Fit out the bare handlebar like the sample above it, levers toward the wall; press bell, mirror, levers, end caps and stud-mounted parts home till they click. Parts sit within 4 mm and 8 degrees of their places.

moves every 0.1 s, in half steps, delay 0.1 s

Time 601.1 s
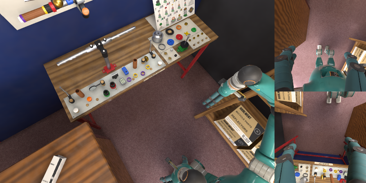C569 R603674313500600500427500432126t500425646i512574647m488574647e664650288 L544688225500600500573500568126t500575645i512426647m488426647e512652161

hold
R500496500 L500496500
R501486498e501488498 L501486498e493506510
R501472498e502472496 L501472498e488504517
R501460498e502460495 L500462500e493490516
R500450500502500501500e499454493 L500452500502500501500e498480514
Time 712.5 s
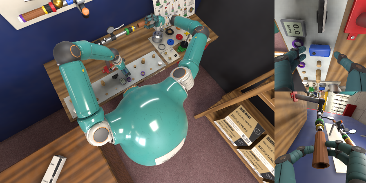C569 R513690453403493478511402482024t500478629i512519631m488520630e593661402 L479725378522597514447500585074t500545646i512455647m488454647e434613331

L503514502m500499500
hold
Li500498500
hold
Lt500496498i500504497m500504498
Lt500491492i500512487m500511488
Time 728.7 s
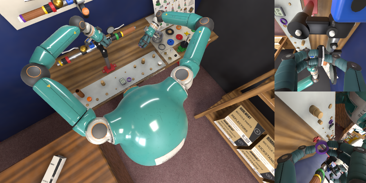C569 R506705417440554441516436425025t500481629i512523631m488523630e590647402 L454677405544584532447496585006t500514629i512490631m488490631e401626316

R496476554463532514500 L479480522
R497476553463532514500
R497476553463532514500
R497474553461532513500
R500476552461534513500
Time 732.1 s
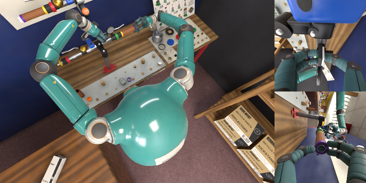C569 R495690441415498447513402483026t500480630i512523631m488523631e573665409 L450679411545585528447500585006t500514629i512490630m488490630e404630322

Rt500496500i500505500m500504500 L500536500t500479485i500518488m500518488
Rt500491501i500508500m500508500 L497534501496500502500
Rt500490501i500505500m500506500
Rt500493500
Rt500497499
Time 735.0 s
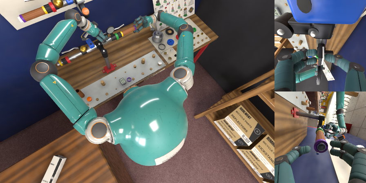C569 R495690442415498447513402483045t500469630i512531631m488531631e573665409 L450679411546585527448502585021t500521630i512483631m488483632e404630322

hold
L500502500t500499500
Lt500499500
hold
L500502500
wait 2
R520504480504498498500t500496504i500507508m500507508 L486478489t500508500i500492500m500492500
R536508459511494498500t500491511i500511514m500510514 L472458470499500502500t500513503i500486503m500487503
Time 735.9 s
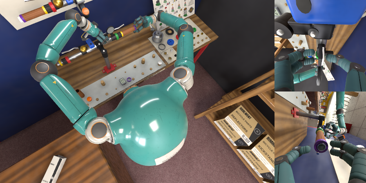C569 R495690442415498447513402483045t500469630i512531631m488531631e573665409 L450679411546585527448502585026t500522629i512479631m488479631e404630322

R529506447525486494500t500486515m500509513 L462460440500500504500e467466444
R509504442537478490500i500506508m500505508 L458480417496500507500i500492502e457466426
R495500440542476489500t500494506i500505504m500505504 L454490405496498507500
R492504441544474487500 L454498405496500507500
R492504441542474489500i500502501 L456504406496500507500m500499500
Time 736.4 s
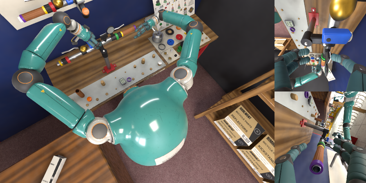C569 R500692428424518437511409461072t500454646i512543646m488543646e583655406 L440672394542587526447501585051t500535632i512466634m488467634e395623306

R492510438542476489500t500500499 L453518409494500506500
R487514435542476489500e509456489 L451534412494500506500
R483518433542474489500t500499500 L450546419496500507500
R480522431542474489500 L449554423497500505500
R478528429541474488500 L453560425497502505500
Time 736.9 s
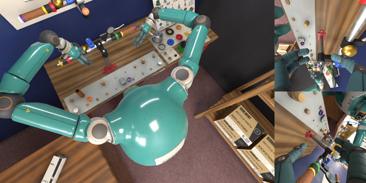C569 R497696410444551435516430431075t500454645i512546647m488546647e586644404 L427678369537590523446500584052t500535632i512466634m488466634e385623283

R475530427542474489500 L454558426497502505500
R473534424541476491500 L454560426497500505500
R469536419541476491500 L453562425497500505500
R465538416542476489500 L453560425497500505500
R462542414542476489500e421458509 L453560425497500505500
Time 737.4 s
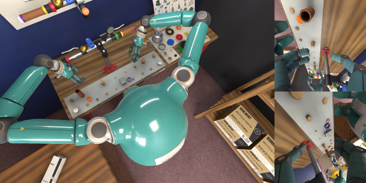C569 R491705390464579450530459414075t500453646i512546647m488546647e581637404 L414694349533592521447500585052t500535632i512466634m488466634e380631263

R459542415542476489500e397454506 L456558427497500505500e506514438
R456544413542476489500 L462550436
R456544413541476491500 L469538452498500503500
R464540425536480492500 L484524473
R473530442528486494500
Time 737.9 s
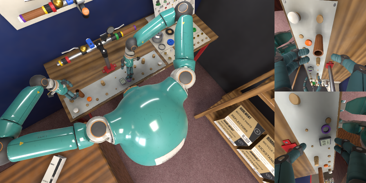C569 R480718367482596479548490413075t500453646i512546647m488546647e551625404 L402708331530594519447500585052t500535632i512466634m488466634e382635247

R486516470514492497500 L500498500
hold
R500500500
hold
hold
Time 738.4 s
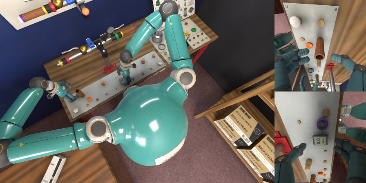C569 R476722359485598490554500416075t500453646i512546647m488546647e536622400 L402709330529594518447500585052t500535632i512466634m488466634e382635246

hold
hold
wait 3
R501500498
hold
hold
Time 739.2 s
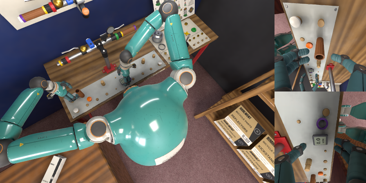C569 R476722359485598490554499416075t500453646i512546647m488546647e536622400 L402709330529594518447500585052t500535632i512466634m488466634e382635246

hold
R499514497 L510520504t500491497i500508497m500508497
R498528496503502499500 L520540510t500488497i500512497m500512497
R496534495e472510496 L521546511
R496532495 L517542511t500493499m500506499
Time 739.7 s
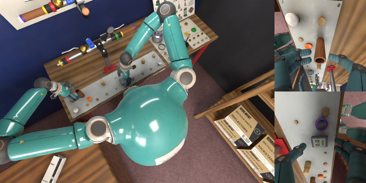C569 R476726358486599491553500415075t500453646i512546647m488546647e533624400 L404715331529594518447500585036t500527630i512474631m488474631e381636248

R496528495 L514538509t500493500i500506500m500505500
R497524498 L511534505t500496500i500505500m500505500
R496512500 L505520503t500503500i500500499m500501500
Lt500496496i500506497m500507497
R498508499i500500501 Lt500486491i500513493m500513493
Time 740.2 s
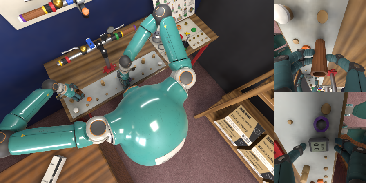C569 R475731357486599491553500415076t500453646i512546646m488546647e529627400 L407722333529594519447500585027t500523630i512479630m488479631e379637254

Lt500479487i500517491m500517490
Lt500481489m500515492
Lt500479488i500519491m500517492
Lm500516492
Lt500480489i500518492
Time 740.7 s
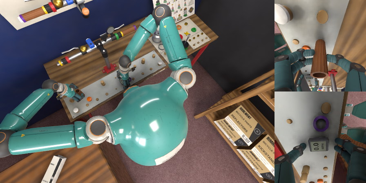C569 R475731357486599490553499415076t500453646i512546646m488546647e529627400 L407723333529594518447500585024t500521628i512480630m488481630e379638254

Ri500499502 Lt500482490i500517493m500515493
Lt500483491i500516493m500514494
Rt500503498i500493496m500496497 Lt500485492i500515494m500512494
R501510503t500509492i500487487m500488487 Li500514494
R501512503t500512486i500486485m500487484 Lt500486493i500513494m500511494
R499508502t500512486i500488488m500489487 Lt500487493
R500504500t500509491i500495495m500492494 Li500513495m500510495
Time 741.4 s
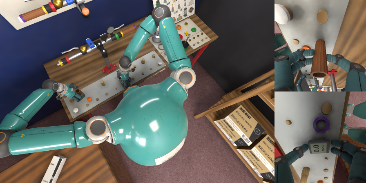C569 R475732357486599491553500415052t500463636i512533634m488533634e528628400 L407723333529594518447500585024t500521629i512480630m488481630e379638254

R500504500t500506495i500497498m500497498 Li500512495
R500506500t500505504
Rt500510505i500490497m500491497
Rt500521501i500483494m500483494
Rt500526494i500482493m500482493
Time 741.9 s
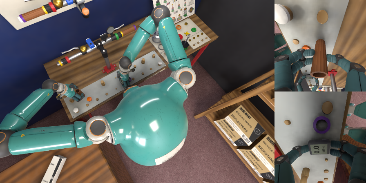C569 R475733357485599491553501415045t500467636i512529630m488529630e528629400 L407723333529594518447500585024t500521629i512480630m488481630e379638254

Rt500527490i500480492m500479492
Rt500527482
Rt500527480i500481493m500480493
R500498500 L500496500500498500500
R498470503 L499476502498498499500
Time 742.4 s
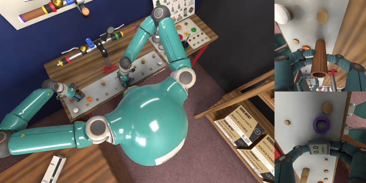C569 R475733357486599492553501415043t500468635i512528629m488528630e528629400 L407723333529594518447500585024t500521629i512480630m488481630e379638254

R497440505499500497500t500526484 L495454504499496494500
R495416508500498496500 L479454510498486480500
R490404515499496494500e536450487 L463466517497478463500
R487398518499496494500 L456474522496472455500
R484400518500498496500 L455476523496472455500
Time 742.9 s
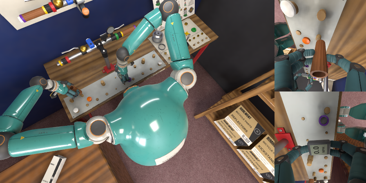C569 R473713360489599491554499416043t500468633i512528630m488528630e535619398 L402712335544587521438513577024t500521629i512480631m488481630e380637252

R483402520500498496500 L456480522495472456500
R478404524499498497500 L458476521496472457500t500488494
R470408533499498502500 L458476521496472455500
R462420542 L458480521496472455500
R452436557501500503500 L457480523495472456500
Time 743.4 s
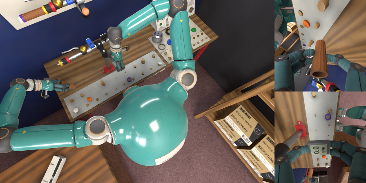C569 R467687367490599491556498417043t500468633i512528630m488528630e542611395 L391706342570564532432545558024t500521629i512480631m488481630e378641257

R443452568501502503500 L457478523495472456500
R439470575501502503500 L460480522497472456500
R437482581501502503500e460514496 L459480519497472456500
R439488582501502503500e453520496 L459480519495472456500e496522521
R438488579502504504500e446526496 L461478520495472456500
